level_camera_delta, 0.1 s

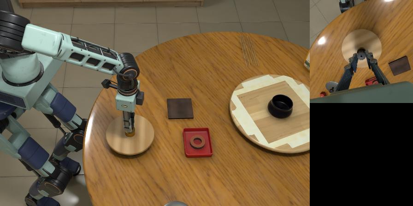R -64 1119 822, 0 100 -1, 20 1 98, 29. Base. Camera 1224, 2 77 63, 100 -2 0

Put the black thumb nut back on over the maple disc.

R500505500500500500471
